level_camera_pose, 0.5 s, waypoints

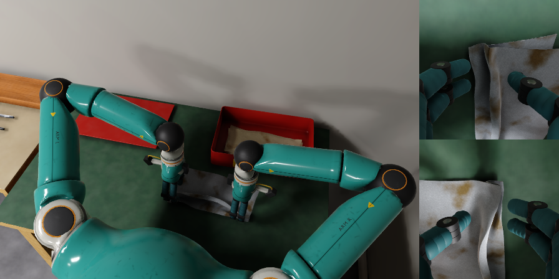R 97 872 509, 0 100 1, -32 0 -95, 38, tips 0 -28 146, 12 27 146, -12 27 147. L -91 874 568, 0 100 1, 30 -1 95, 38, tips 0 28 145, 12 -27 147, -12 -27 147. Base. Camera 924, 1 75 66, 100 -1 0
R524718377500600501468500405038t500500500i500500500m500500500 L477718392500600501530499595038t500500500i500500500m500500500 B500500500

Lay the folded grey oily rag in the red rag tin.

R525727377500600502471501404037i500501500 L477727391500600501529499596038
